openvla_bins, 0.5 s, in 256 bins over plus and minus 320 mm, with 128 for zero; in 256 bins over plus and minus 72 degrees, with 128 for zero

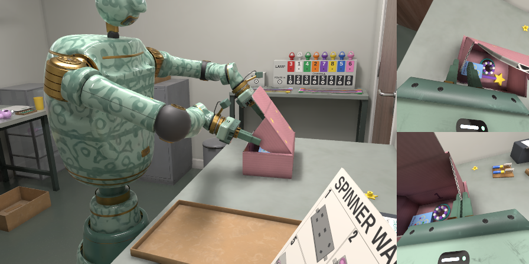R 186 27 1070, 91 38 -18, -30 29 -91, 2. L 250 -61 1279, 65 76 4, -25 26 -93, 21. Base. Camera 451, -4 -96 -28

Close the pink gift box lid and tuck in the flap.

128 128 127 127 125 128 0 120 105 133 138 138 137 143 128 128 128
